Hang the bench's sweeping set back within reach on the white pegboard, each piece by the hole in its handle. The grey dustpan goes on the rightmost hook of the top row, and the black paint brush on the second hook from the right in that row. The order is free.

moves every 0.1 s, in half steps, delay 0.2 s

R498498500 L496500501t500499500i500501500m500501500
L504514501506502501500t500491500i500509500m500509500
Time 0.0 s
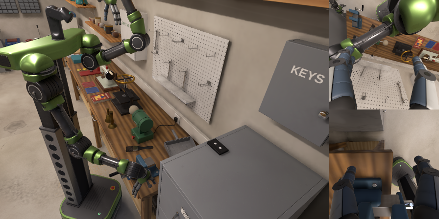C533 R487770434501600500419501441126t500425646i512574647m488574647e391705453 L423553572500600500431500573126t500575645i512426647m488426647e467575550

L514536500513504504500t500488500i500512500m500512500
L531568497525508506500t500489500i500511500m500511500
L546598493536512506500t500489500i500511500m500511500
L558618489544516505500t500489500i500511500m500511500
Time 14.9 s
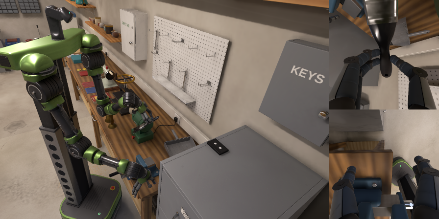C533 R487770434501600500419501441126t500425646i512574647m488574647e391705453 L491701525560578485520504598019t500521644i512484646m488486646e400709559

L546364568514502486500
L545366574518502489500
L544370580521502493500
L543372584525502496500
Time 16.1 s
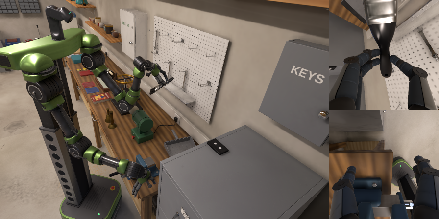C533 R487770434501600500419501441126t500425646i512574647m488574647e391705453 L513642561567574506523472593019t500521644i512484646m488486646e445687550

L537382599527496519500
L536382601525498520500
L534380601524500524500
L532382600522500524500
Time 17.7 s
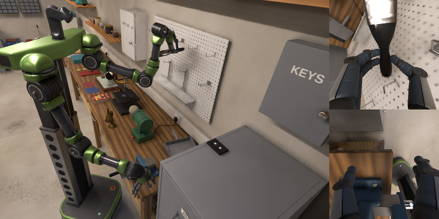C533 R487770434501600500419501441126t500425646i512574647m488574647e390705453 L527599598544584532534452581019t500521644i512484646m488486646e475644567

L513456433
L512460441
L506472462502498500500
hold
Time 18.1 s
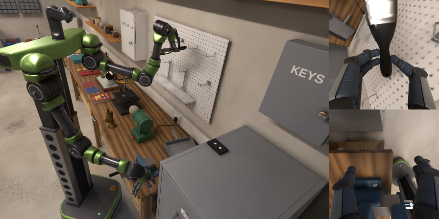C533 R487770434501600500419501441126t500425646i512574647m488574647e390705453 L530593589543584534534451580019t500521644i512484646m488486646e476638560

hold
L498498500500500500500
hold
L496498499
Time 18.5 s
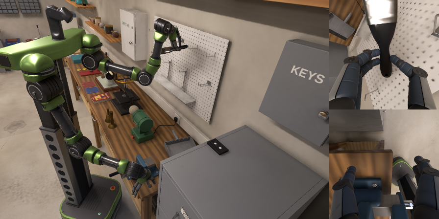C533 R487770434501600500419501441126t500425646i512574647m488574647e390705453 L531591585543584534533450580019t500521644i512484646m488486646e476635556

hold
hold
hold
L494496499
hold
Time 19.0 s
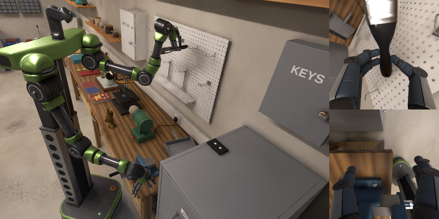C533 R487770434501600500419501441126t500425646i512574647m488574647e390705453 L531591585543584534533450580019t500521644i512484646m488486646e476635556

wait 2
L499494504
L505488509
L510482516
L515480521498500502500
L517486521
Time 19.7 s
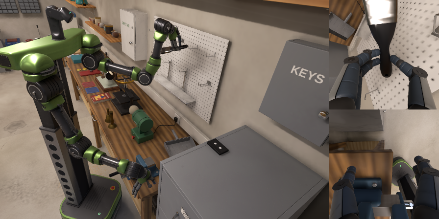C533 R487770434501600500419501441126t500425646i512574647m488574647e390705453 L531590586543584534533450580019t500521644i512484646m488486646e477634556

L515492521
hold
L505500509
L502504502
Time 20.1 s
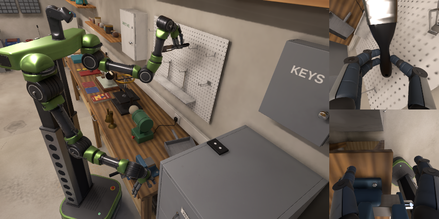C533 R487770434501600500419501441126t500425646i512574647m488574647e390705453 L534588589542584533534451581019t500521644i512484646m488486646e478631559

L500506502
L500508502
L500510502
L501512504
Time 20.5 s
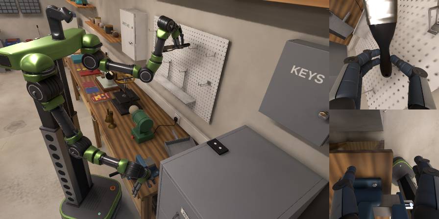C533 R487770434501600500419501441126t500425646i512574647m488574647e390705453 L535588590542584533534451581019t500521644i512484646m488486646e478631560

L501512504
hold
hold
L498500500
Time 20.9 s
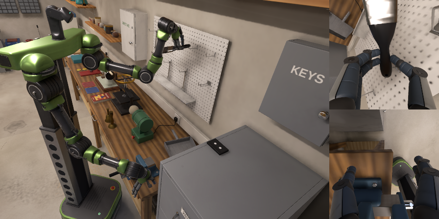C533 R487770434501600500419501441126t500425646i512574647m488574647e390705453 L535590590542584533534451581019t500521644i512484646m488486646e477633560

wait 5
L498500502
hold
hold
L500506502498498500500
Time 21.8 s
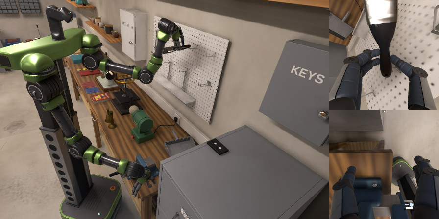C533 R487770434501600500419501441126t500425646i512574647m488574647e390705453 L536591590542584533534451581019t500521644i512484646m488486646e477633561

L502514502498496498500
L504524501498490488500
L504528499500482478500
L503528494503478466500
L503526492506476461500t500475490i500523489
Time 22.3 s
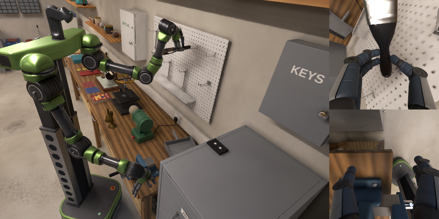C533 R487770434501600500419501441126t500425646i512574647m488574647e390705453 L537593591543584534532451581019t500521644i512484646m488486646e477635561

L505524493507478455500
L505524495507480455500
L507524495506482452500
L509522497506484452500
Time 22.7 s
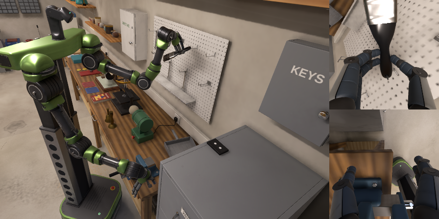C533 R487770434501600500419501441126t500425646i512574647m488574647e390705453 L538597590554574541512445583019t500522644i512484646m488486646e474645557

L512522498504484452500
L514520498504484452500
L514520498502486452500
L516520501502486452500
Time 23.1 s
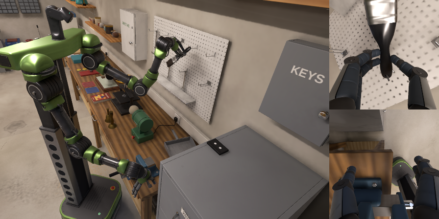C533 R487770434501600500419501441126t500425646i512574647m488574647e390705453 L540600589567557549489443581019t500522644i512484646m488486645e469657555

L518518501498488451500
L522516504496488451500
L524514504492490452500
L526512504487490453500
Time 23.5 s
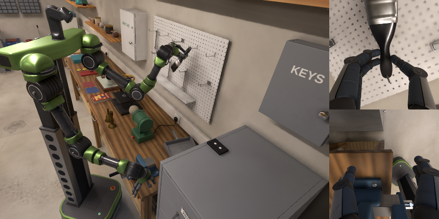C533 R487770434501600500419501441126t500425646i512574647m488574647e390705453 L543603589575537554469447579019t500522644i512484646m488486645e464666554

L526510502484492459500
L522508502483494467500
L514504502487496480500
hold
